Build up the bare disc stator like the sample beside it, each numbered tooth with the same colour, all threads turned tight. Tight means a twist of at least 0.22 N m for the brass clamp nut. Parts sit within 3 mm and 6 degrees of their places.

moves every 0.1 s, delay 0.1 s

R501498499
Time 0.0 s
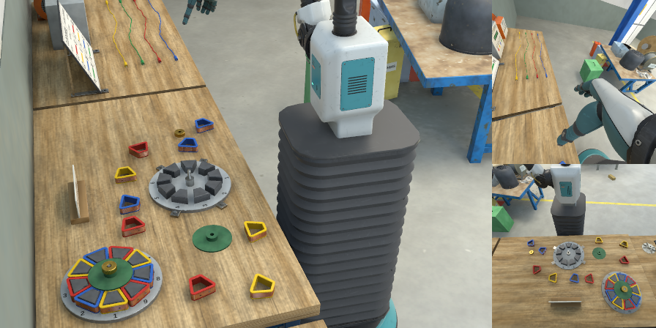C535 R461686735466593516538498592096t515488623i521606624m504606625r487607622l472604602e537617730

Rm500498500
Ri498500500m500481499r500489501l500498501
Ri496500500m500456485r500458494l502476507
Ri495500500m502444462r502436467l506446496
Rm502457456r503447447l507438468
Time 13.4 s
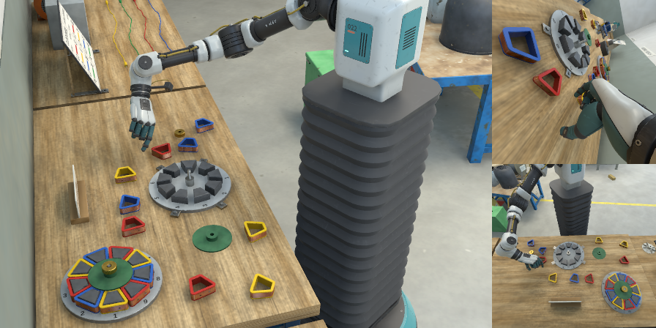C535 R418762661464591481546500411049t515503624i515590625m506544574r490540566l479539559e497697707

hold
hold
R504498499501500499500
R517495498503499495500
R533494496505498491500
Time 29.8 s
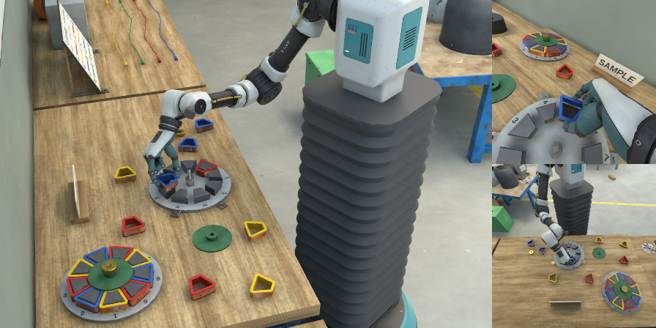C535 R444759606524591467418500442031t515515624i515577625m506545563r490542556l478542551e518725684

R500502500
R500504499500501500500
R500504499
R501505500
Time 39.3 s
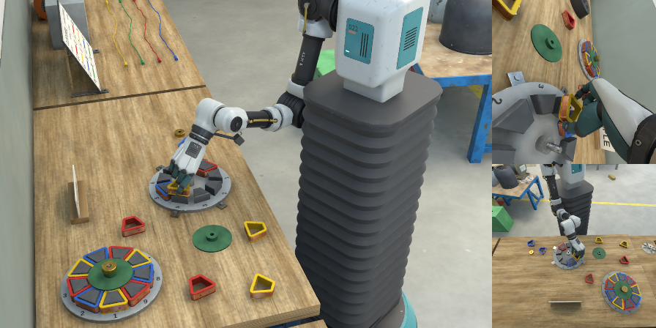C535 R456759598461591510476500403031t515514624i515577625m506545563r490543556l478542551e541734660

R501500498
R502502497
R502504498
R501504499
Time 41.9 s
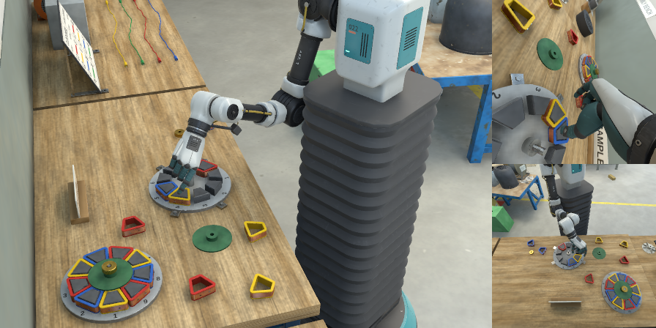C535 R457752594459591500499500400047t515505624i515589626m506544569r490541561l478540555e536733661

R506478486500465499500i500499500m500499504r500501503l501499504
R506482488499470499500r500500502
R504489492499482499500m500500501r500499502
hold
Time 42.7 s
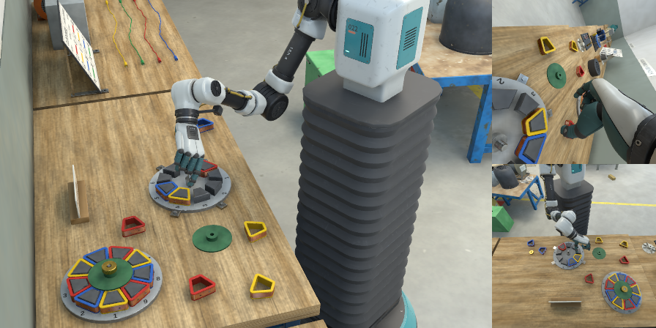C535 R460744588464591481546500411046t515505624i515588626m506543574r490541566l479539559e521728662

R501499499 B506509500
B512518500
B519527501
B526536501
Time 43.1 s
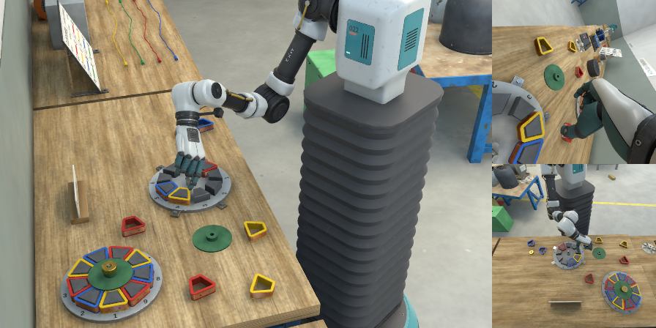C535 R461744581464591481545499411046t515505624i515588626m506543574r490541566l479539559e523728653

B531544501
B534548501
B536551501
B537553500
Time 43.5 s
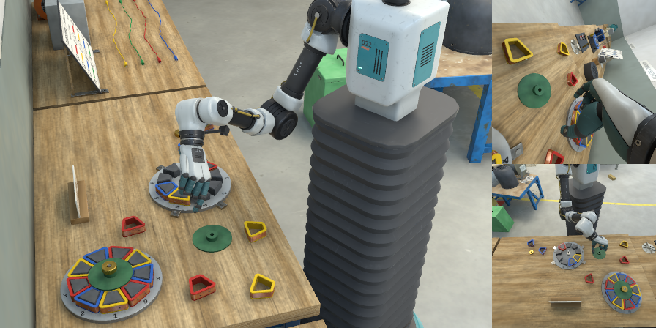C535 R466744554464591481546500411046t515505624i515588626m506543574r490541566l479539559e527728628

B537553501
B536552501
B534548501
B531543501
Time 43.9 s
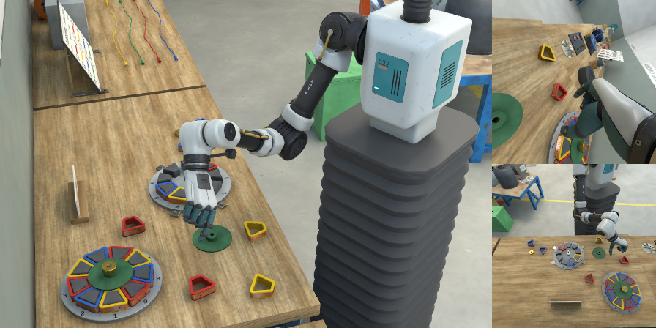C535 R470744527464591481546500411046t515505624i515588626m506543574r490541566l479539559e531728602

B526537501
B520529500
B514520500
B507510500
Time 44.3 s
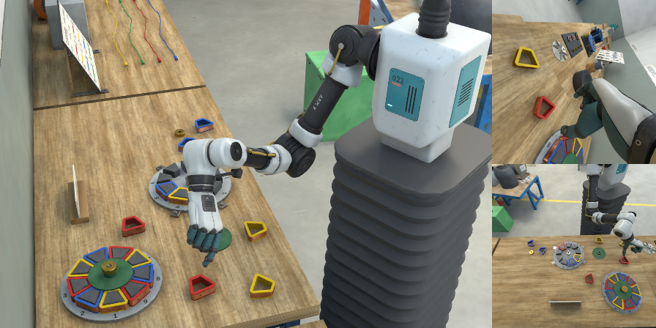C535 R473744512464591482546500411046t515505624i515588626m506543574r490541566l479539559e533728589

hold
hold
hold
hold
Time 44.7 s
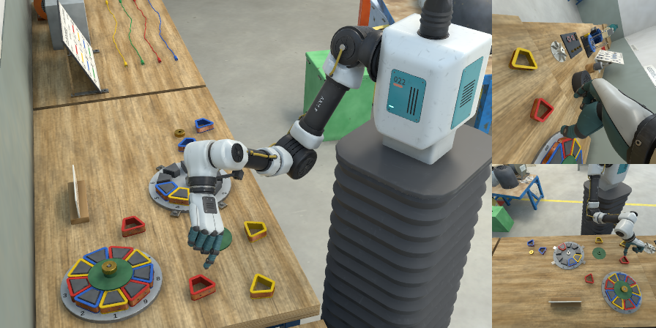C535 R473744511464591481546500411046t515505624i515588626m506543574r490541566l479539559e534728586

hold
hold
hold
hold
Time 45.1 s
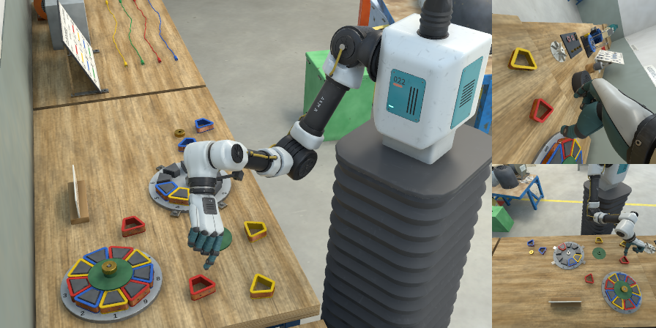C535 R473744510464591481546500411046t515505624i515588626m506543574r490541566l479539559e534728585

hold
hold
hold
R501519501500499500500
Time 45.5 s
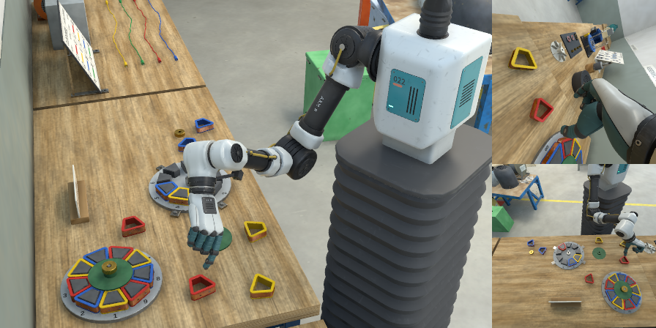C535 R473744511464591481546500411046t515505624i515588626m506543574r490541566l479539559e534728585

R501540503500498500500
R501553505500497500500
R501549505500497501500
R501541504
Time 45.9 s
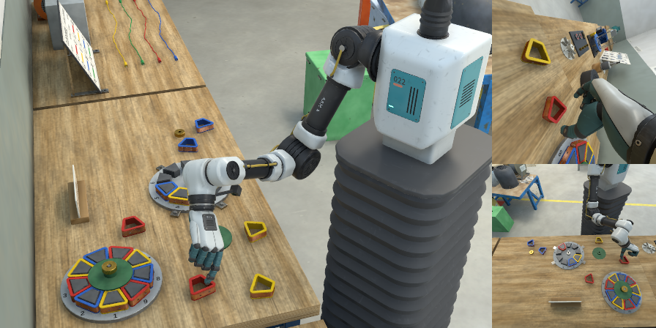C535 R473763512465592480549500413046t515505624i515588626m506543574r490541566l479539559e538730588

R501528501
R501514500
R502504500
hold
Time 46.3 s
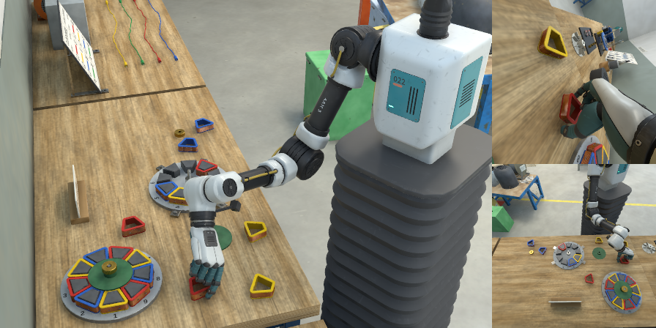C535 R473770513465591480549500413046t515505624i515588626m506543574r490541566l479539559e539731588

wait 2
Rt500504500i500496500
hold
Rt500504500i500496500
Rt500504500i500496500
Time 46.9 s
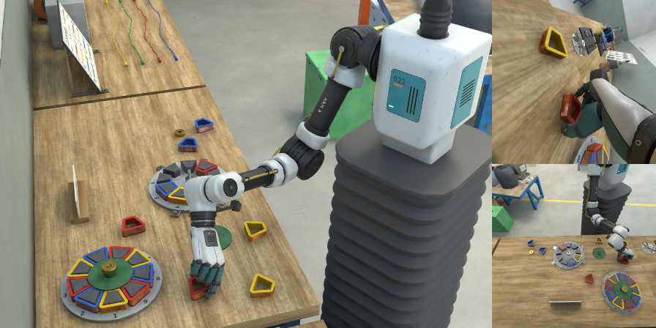C535 R473770513465591480549500413041t515509624i515585626m506543574r490541566l479539559e539731588

Rt500504500i500496500
Rt500504500i500495500
Rt500504500i500495500
Rt500503500i500495500
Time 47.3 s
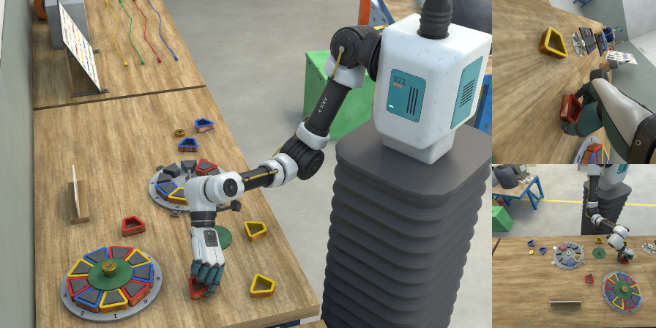C535 R473770513465591480549500413035t515512624i515580626m506543574r490541566l479539559e539731588

Rt500499500i500500499
Rt501508499i501491499m500500499
Rt501519497i502482497m500500497r500500497l500501498
Rt502527495i503474495l501500497
R500489501500501500500m500500497r500500497l501501497
R499473504500503500500t501527495i502474494m500500497r500500497l501501497
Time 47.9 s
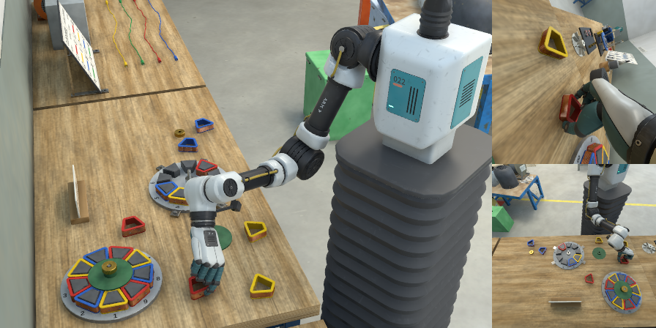C535 R473770513465591480549500413031t515514624i516577625m506543571r490541563l479539557e539731588

R496465517500510500500t502527494m500500497
R491469535500521500500m500500497r500500497l500500498
R487479550500530500500m500500497r500500497l500500498
R484484557500535501500
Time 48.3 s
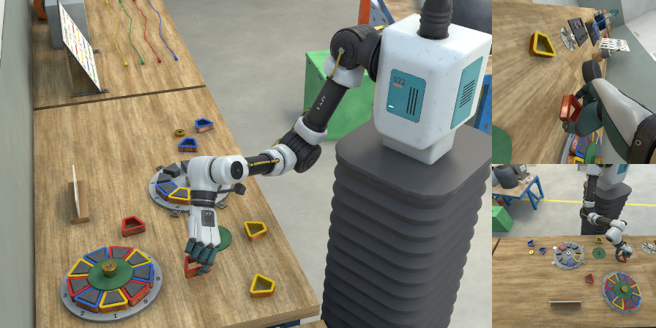C535 R469758525461591490525500403031t516515624i514577625m506544567r490541560l479540554e539730602

R483488559500536501500m500500497r500501497l500501498
R483490557500536500500
R484492554500535500500
R484493553500534500500t501527494m500501498r499501499l500501499
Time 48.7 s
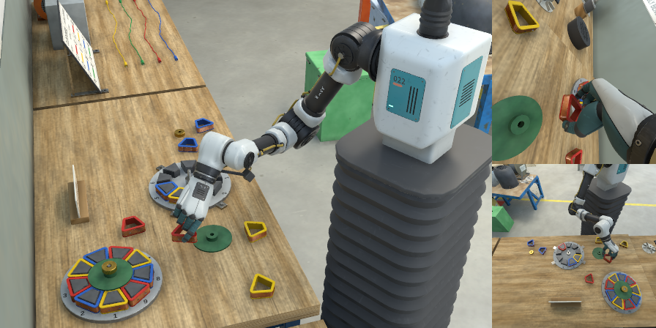C535 R462755550461592509477500403031t516515624i514577625m506544564r490541557l479541552e540724624

R483495553501534500500
R482498554501534500500
R482500555501535501500
R481502558501536501500
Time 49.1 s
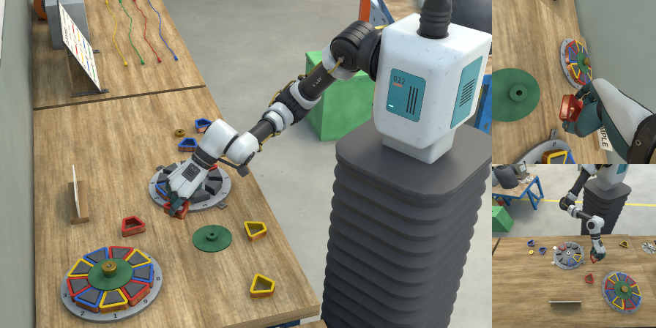C535 R456754569468592524440500420031t516515624i514577625m506545563r490542556l478542551e537717636

R480502559500537500500
R479504561500537500500
R479504562501538500500
R480504562501538500500
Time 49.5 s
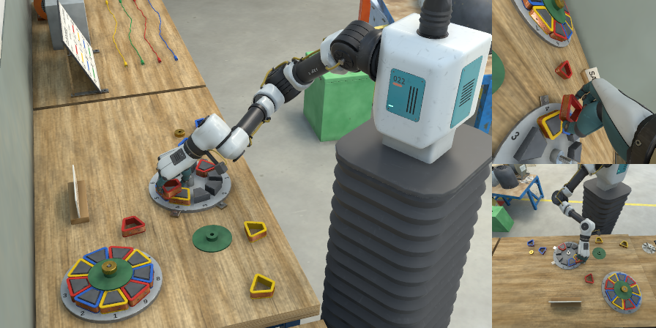C535 R449756594484592537409500459031t516515624i514577625m506545563r490542556l478542551e532704647

R482506557501535500500
R485508547501529500500t500527494r500501499
R490507531500520500500
R496504514500510500500
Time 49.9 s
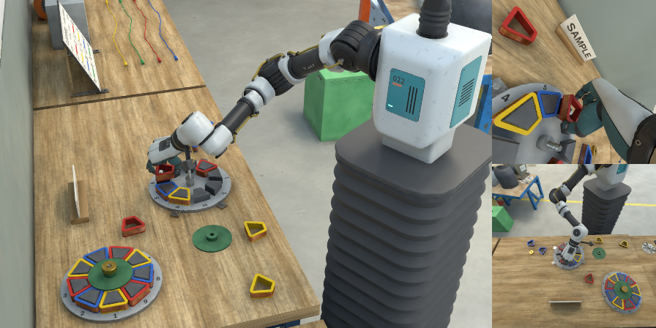C535 R442759616501591541400500502031t515515624i514577625m506545563r490542556l478542551e527699648

hold
hold
hold
hold
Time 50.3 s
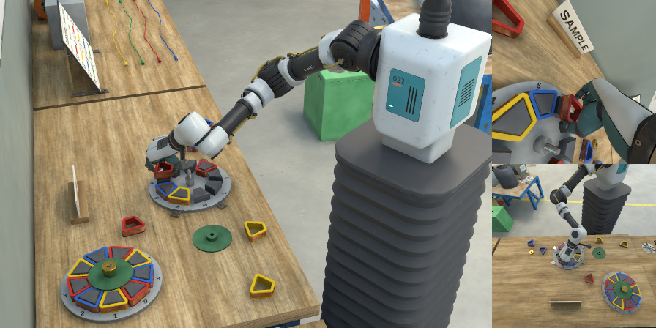C535 R442760618503591540400500507031t514515624i514577625m506545563r490543556l478542551e527700647

hold
R500499498
hold
hold
R500498499
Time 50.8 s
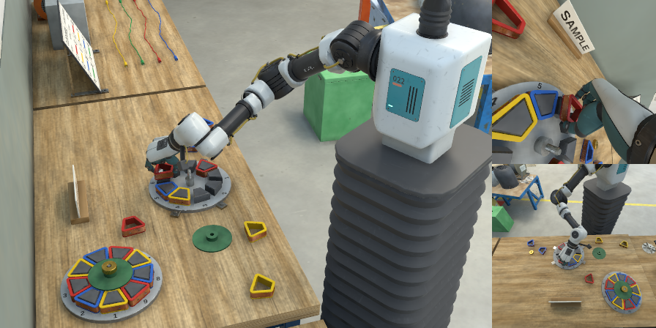C535 R441760617503591540400500507031t514515624i514577625m506545563r490543556l478542551e527701646

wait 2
R501499498
R500499496
R500499494501501500500
R500501494
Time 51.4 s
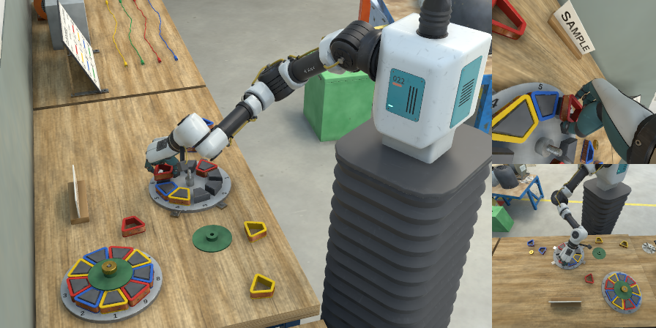C535 R441760616504591541400500508031t514515624i514577625m506545563r490543556l478542551e528703644

R500503496
R501504498
R501504499
R501505500
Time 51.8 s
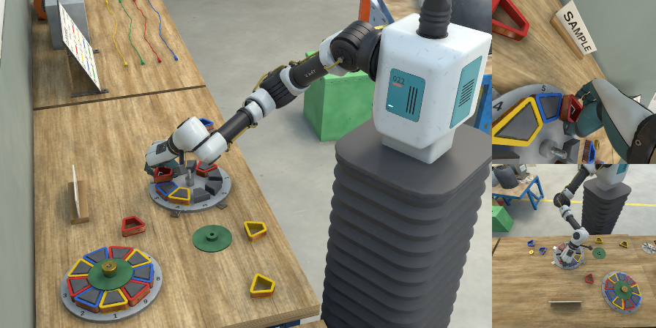C535 R441762616504591541400500508031t514515624i514577625m506545563r490543556l478542551e528706642

R500505500
R500504499
R501504499
R501505499
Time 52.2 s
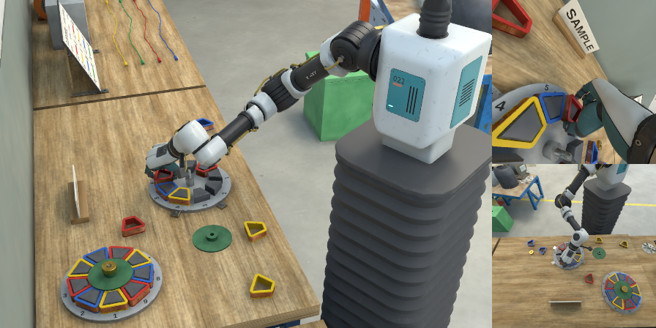C535 R441765616504591541400500508031t514515624i514577625m506545563r490543556l478542551e529708640

R500505499
R500504499
R501504499
R501503499
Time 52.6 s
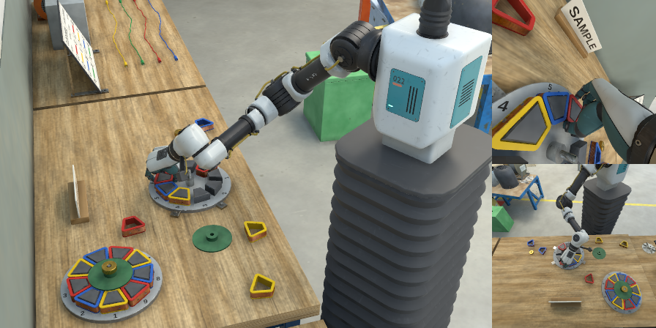C535 R441768616504591541400500508031t514515624i514577625m506545563r490543556l478542551e531711638

hold
hold
R500500500t501519497i503481497
Rt500506500i501494500
R501499500t500499500i500501500
